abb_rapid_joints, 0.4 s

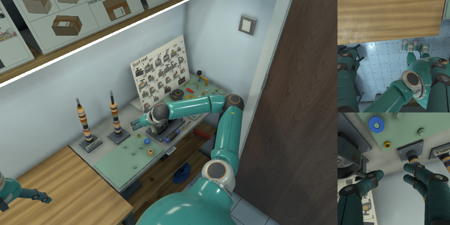R joints 110 87 -72 124 66 -68 -10, 579 -233 121, 63 6 -78, 10 98 16, 36, tips 0 -28 146, 12 26 147, -12 26 146. L joints 54 141 15 97 -32 115 -57, 293 328 396, 0 0 -100, 0 -100 0, 126, tips 0 75 145, 12 -74 147, -12 -74 147. Torso joints 353. Base. Camera -176 228 1058, 55 -46 -70, -64 -77 1
T_ROB_R: MoveAbsJ [110.5,87.4,-72.0,124.2,66.1,-67.6,-10.3], vmax, fine, tool0;
T_ROB_R: g_MoveTo 36.4;
T_ROB_R: Set_thumb [0.0,-27.7,145.9];
T_ROB_R: Set_index [11.5,26.0,146.9];
T_ROB_R: Set_middle [-11.5,25.7,146.1];
T_ROB_L: MoveAbsJ [53.9,141.0,14.7,97.2,-31.9,115.5,-57.4], vmax, fine, tool0;
T_ROB_L: g_MoveTo 126.1;
T_ROB_L: Set_thumb [0.0,75.1,145.4];
T_ROB_L: Set_index [11.5,-74.1,146.5];
T_ROB_L: Set_middle [-11.5,-74.1,146.5];
Set_torso [352.8];
Set_base [0.0,0.0,0.0];

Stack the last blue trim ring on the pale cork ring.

T_ROB_R: MoveAbsJ [107.5,82.3,-74.4,129.6,55.6,-80.7,14.2], vmax, fine, tool0;
T_ROB_R: g_MoveTo 36.2;
T_ROB_R: Set_thumb [0.0,-27.8,145.9];
T_ROB_R: Set_index [11.5,26.0,146.1];
T_ROB_R: Set_middle [-11.5,26.0,146.2];
T_ROB_L: MoveAbsJ [53.9,140.8,14.5,97.5,-32.0,115.3,-57.3], vmax, fine, tool0;
Set_torso [354.3];
